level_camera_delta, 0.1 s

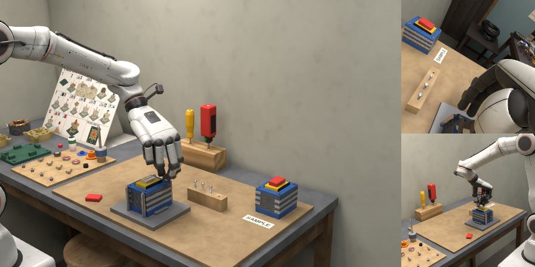R -111 566 1294, 3 100 1, 67 -1 -74, 15, tips 21 49 177, 34 85 178, 9 84 178, -14 58 92, -31 56 82. Base. Camera 1496, -1 33 94, 100 2 0

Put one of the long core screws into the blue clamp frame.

R506491501500504500501t500500500i500500500m500500500r500499501l501500502
